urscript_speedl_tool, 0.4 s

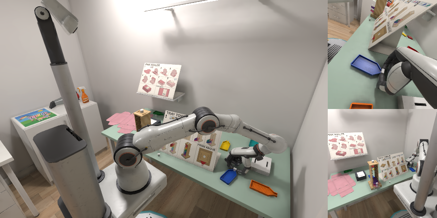R 394 760 695, -14 98 -11, -63 0 78, 3, tips 25 48 154, 26 84 156, 9 62 104, -14 57 93, -30 56 84. Base. Camera 1561, -2 42 91, 100 5 0

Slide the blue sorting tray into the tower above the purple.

speedl(in_tool([0.032, -0.034, -0.152, -0.03, 0.00, 0.16]), a=5)
rq_move(255)
set_thumb([0.001, 0.023, -0.007])
set_index([0.003, -0.017, -0.008])
set_middle([0.000, -0.001, -0.015])
set_ring([0.000, 0.001, -0.013])
set_little([0.002, 0.003, -0.009])
set_base([0.000, 0.000, 0.000])
